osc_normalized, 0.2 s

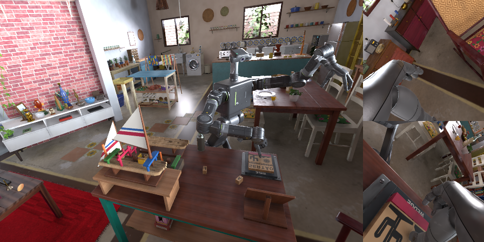R 403 -213 984, 22 15 -96, -61 79 -1, 38, tips 16 9 124, 16 80 125, 6 44 69, -10 41 61, -22 40 55. L 568 207 1343, 0 0 -100, -100 0 0, 96, tips 15 12 123, 21 -106 124, 4 -106 125, -13 -107 122, -28 -104 102. Base. Camera 891 -1081 1710, -76 47 -45, 56 82 -10

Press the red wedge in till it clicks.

[0.000, 0.000, 0.000, 0.000, 0.000, 0.000, -0.13, -0.005, 0.017, 0.008, -0.003, 0.021, 0.003, 0.000, -0.005, 0.018, 0.000, 0.000, 0.000, 0.004, -0.012, 0.018, 0.000, 0.000, 0.000, 0.000, 0.000, 0.000, -1.00, 0.000, 0.000, 0.000, 0.000, 0.000, 0.000, 0.000, 0.000, 0.000, 0.000, 0.000, 0.000, 0.000, 0.000, 0.000, 0.000, 0.000, 0.000]
